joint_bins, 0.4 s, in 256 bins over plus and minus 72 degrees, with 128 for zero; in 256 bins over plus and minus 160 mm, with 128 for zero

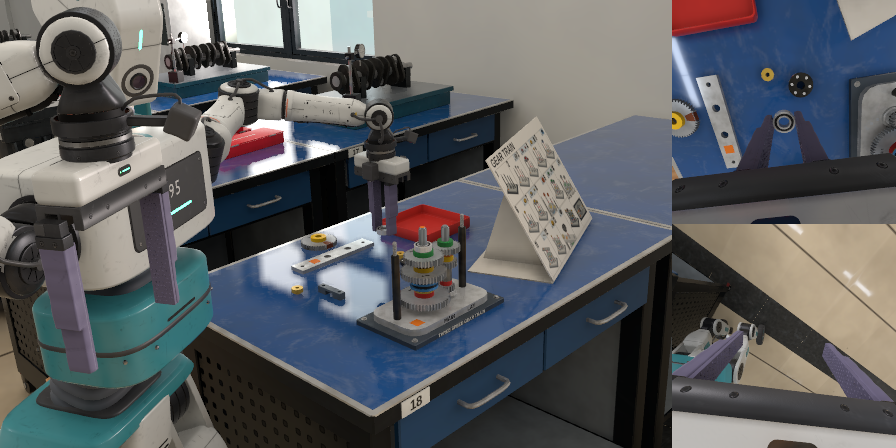R joints -3 122 33 101 -52 108 -153, 332 -384 398, 0 0 -100, 0 -100 0, 128. L joints 69 106 -79 88 -84 81 44, 264 655 105, 0 0 -100, 88 -47 0, 34. Torso joints 356. Base. Camera 769 -944 731, -34 88 -34, 94 34 -6

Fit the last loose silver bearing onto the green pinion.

128 128 128 128 128 128 128 255 131 115 149 133 123 151 147 45 128 128 128 128
